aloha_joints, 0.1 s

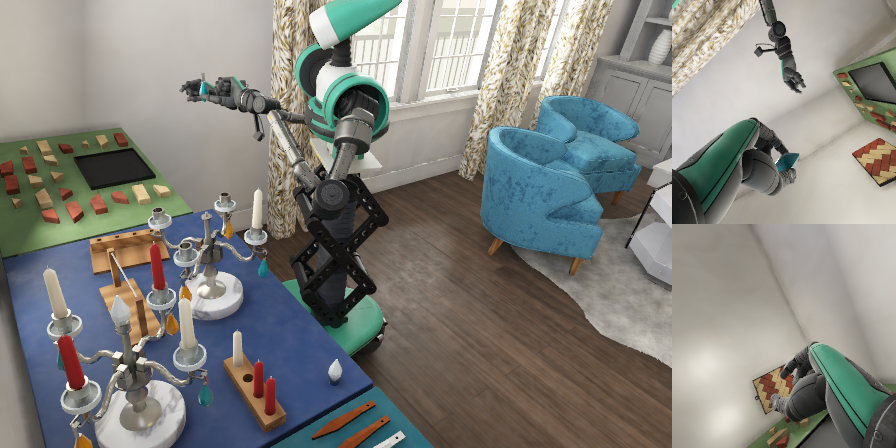R joints -16 29 15 125 16 -5 75, 497 -302 345, 81 57 -12, 53 -64 55, 14, tips 15 26 124, 15 68 126, 6 43 74, -10 40 66, -22 39 59. L joints 29 44 -26 141 46 -38 -72, 440 24 444, 96 -27 -1, 27 96 0, 9, tips 15 -30 124, 16 -64 125, 6 -44 63, -10 -43 56, -22 -41 51. Torso joints 339. Base. Camera 492 1474 891, -28 -80 -52, -96 28 9
[0.508, 0.765, -0.460, 2.469, 0.802, -0.667, -1.249, 0.10, 0.015, -0.030, 0.124, 0.016, -0.064, 0.125, 0.006, -0.044, 0.063, -0.010, -0.043, 0.056, -0.022, -0.041, 0.051, -0.283, 0.503, 0.261, 2.184, 0.280, -0.090, 1.313, 0.15, 0.015, 0.026, 0.124, 0.015, 0.068, 0.126, 0.006, 0.043, 0.074, -0.010, 0.040, 0.066, -0.022, 0.039, 0.059, 0.339, 0.000, 0.000, 0.000]

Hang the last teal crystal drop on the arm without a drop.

[0.515, 0.634, -0.490, 2.411, 0.549, -0.803, -1.151, 0.00, 0.017, -0.049, 0.118, 0.018, -0.046, 0.119, 0.006, -0.044, 0.063, -0.010, -0.043, 0.056, -0.021, -0.041, 0.051, -0.282, 0.503, 0.261, 2.183, 0.280, -0.090, 1.313, 0.15, 0.015, 0.027, 0.124, 0.014, 0.067, 0.125, 0.006, 0.043, 0.075, -0.010, 0.041, 0.066, -0.021, 0.040, 0.059, 0.339, 0.000, 0.000, 0.000]
